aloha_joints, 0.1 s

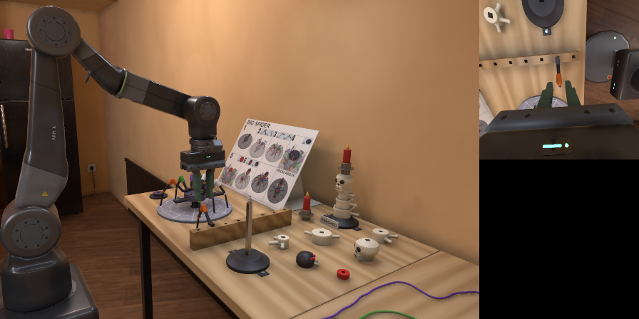R joints 3 17 93 -2 70 -92, 458 -97 124, 0 -4 -100, -100 1 0, 24. Torso joints 360. Base. Camera 20 -908 427, 55 81 -22, 83 -56 2
[0.059, 0.302, 1.620, -0.038, 1.216, -1.606, 0.22, 0.360, 0.000, 0.000, 0.000]

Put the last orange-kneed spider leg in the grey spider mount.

[0.059, 0.312, 1.631, -0.038, 1.195, -1.604, 0.22, 0.360, 0.000, 0.000, 0.000]
